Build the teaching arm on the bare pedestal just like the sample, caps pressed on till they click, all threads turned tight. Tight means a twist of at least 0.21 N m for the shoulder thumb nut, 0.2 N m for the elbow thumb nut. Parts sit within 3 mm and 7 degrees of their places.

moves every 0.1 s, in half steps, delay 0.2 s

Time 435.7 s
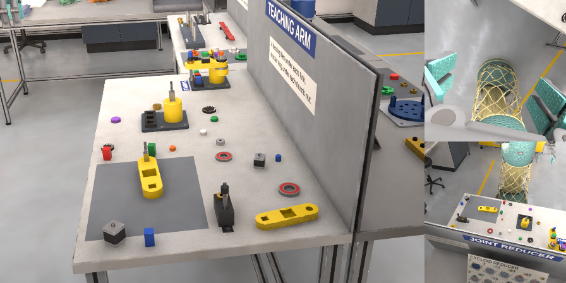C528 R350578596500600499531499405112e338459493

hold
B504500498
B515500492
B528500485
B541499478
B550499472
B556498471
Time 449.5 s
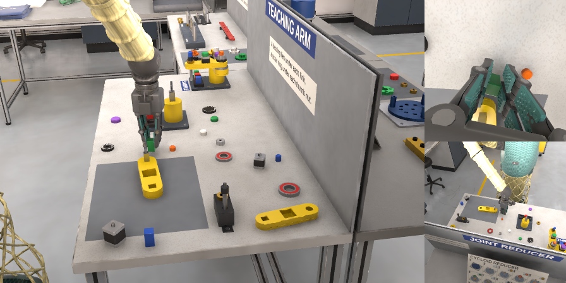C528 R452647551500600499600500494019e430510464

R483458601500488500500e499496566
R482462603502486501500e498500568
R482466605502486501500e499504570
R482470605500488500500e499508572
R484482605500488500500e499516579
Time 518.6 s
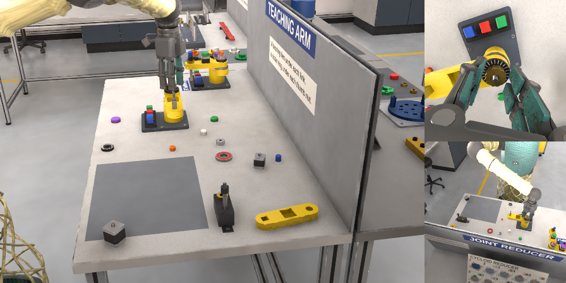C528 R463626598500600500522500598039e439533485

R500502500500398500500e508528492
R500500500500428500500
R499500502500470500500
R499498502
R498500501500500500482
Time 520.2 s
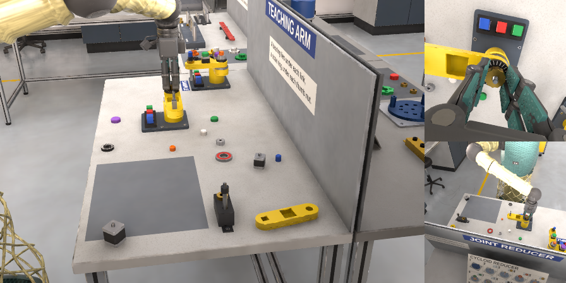C528 R463626598499600500515500599028e439532485

R502500499498604499500
R502500499500606500500e485466517
R502500499500606500500
R502500499499606502500e482464520
R502500499499604502500e482464520
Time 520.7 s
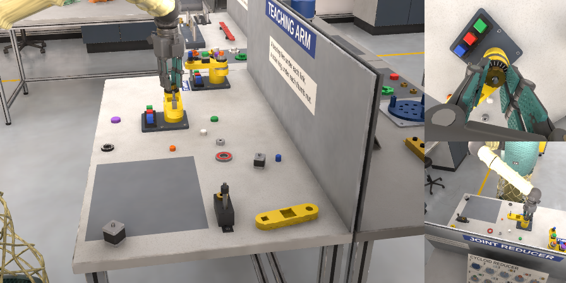C528 R463626598500600501591500541028e435523489

R501500498498604501500e481464524
R500500500498606501500
R500498500499606502500e475460531
R500498500500604500500
R500498500500604500500e470460533
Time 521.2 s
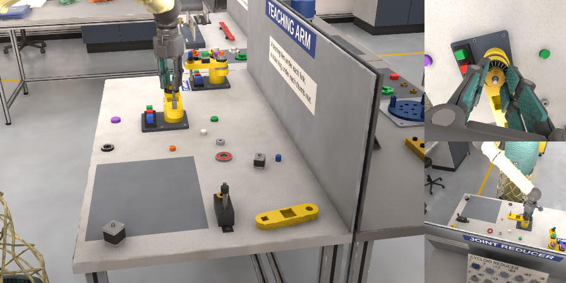C528 R463626598500600501585500447028e429512496

R500498500500604500500
R500498500500604500500e466460541
R500498500499604502500
R500498500499602502500e463464546
R500498500500602500500
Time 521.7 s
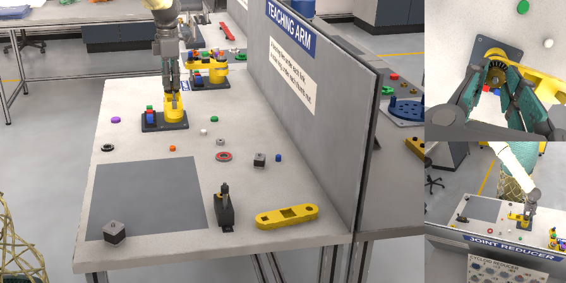C528 R463626598500600501501501400028e421502507

R500498500498602499500e457468551
R500498500498602499500
R499498502498602499500e454474556
R499498502498602499500
R499498502500572500500
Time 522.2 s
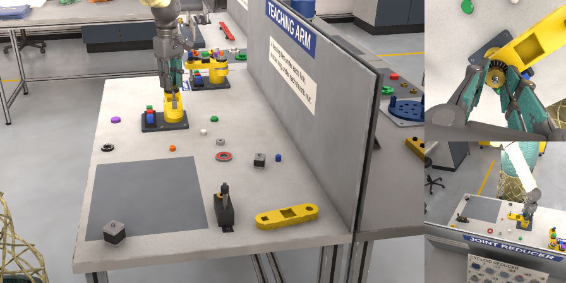C528 R463626598500600501418500443028e409493520

R500498500500530500500
hold
hold
R499498502500498500511
hold
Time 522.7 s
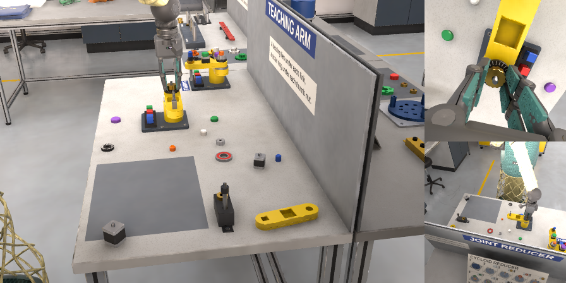C528 R463626598500600500402500482028e404491526

hold
hold
hold
hold
R501500498500488500500
R501500498498448499500e527512470
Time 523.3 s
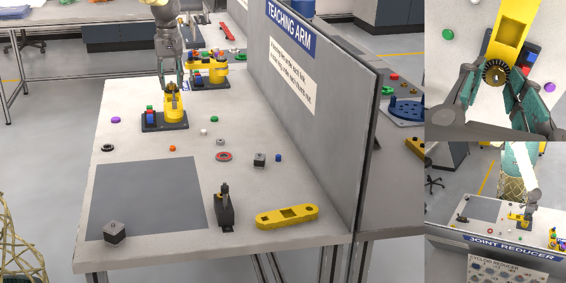C528 R463626598500600500402501482039e405491526

R500500500498412499500
R500500500500400500500
R500500500500398500500e546528444
R500500500500396500500
R501502498500398500500
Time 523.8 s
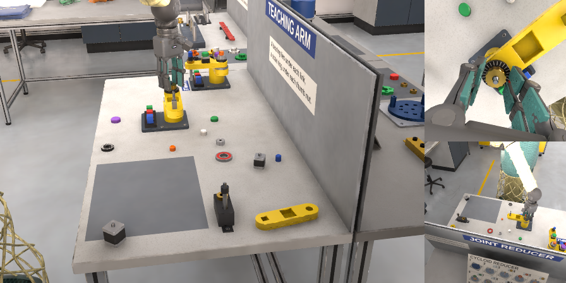C528 R463626598501600500441500419039e414497514

R500500500500398500500e540536453
R498498501500398500500
R500500500500398500500e537540456
R500502500500398500500
R500502500500398500500e531542463
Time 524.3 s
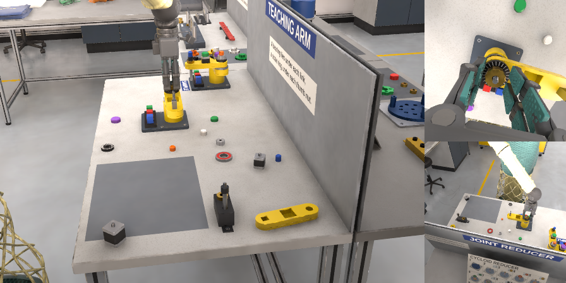C528 R463626598500600500535500406039e425506501

R500500500500396500500
R500500500500396500500e527542468
R500500500501398498500
R500500500501398498500e522540473
R498500499500398500500
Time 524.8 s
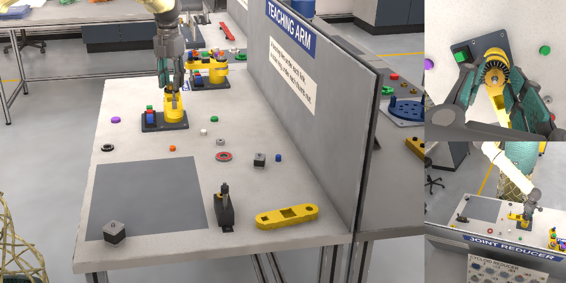C528 R463626598500600500597500477039e432517493

R500500500500398500500e518538480
R500500500500396500500
R498502499500398500500e515536483
R500500500501398498500e515536483
R500500500500398500500
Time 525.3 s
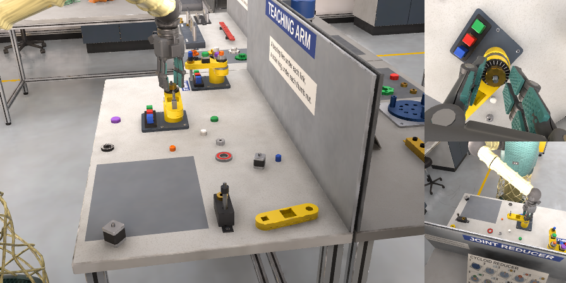C528 R463626598499600500573500569039e437528487

R500500500500398500500e511530491
R499500502501396498500e511534489
R500500500501396498500
R499500498500398500500e508528492
R498500499500410500500
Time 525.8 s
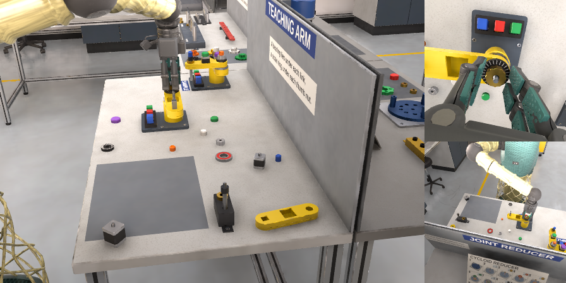C528 R463626598500600500483500599039e440536484

R499502502500450500500
hold
R499498502500498500500
R498498499500500500482
hold
